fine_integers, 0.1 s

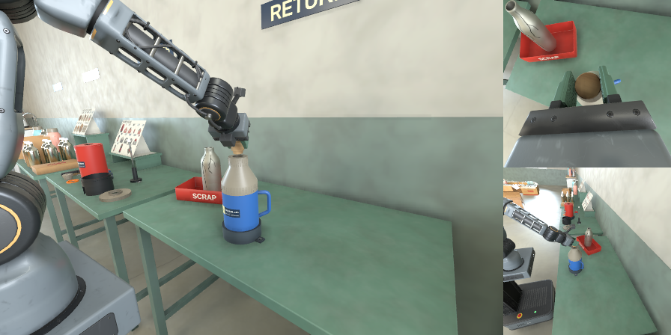R 550 -70 302, 76 27 -60, 33 -94 -1, 38. Camera 21 -468 399, 80 54 -26, 55 -84 -4
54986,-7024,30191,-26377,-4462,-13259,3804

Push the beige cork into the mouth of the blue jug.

54912,-7091,29186,-26378,-4458,-13269,2854
